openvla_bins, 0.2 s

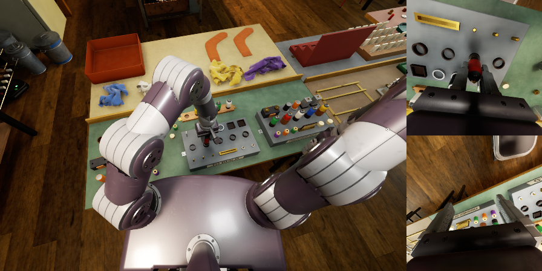R 453 62 669, 1 46 89, -100 0 1, 94. L 16 13 824, 0 47 88, -96 24 -13, 29. Base. Head 0 62. Camera 859, 0 -47 -88

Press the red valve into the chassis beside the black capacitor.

128 128 128 128 128 128 255 128 131 134 128 128 128 52 128 128 128 128 128
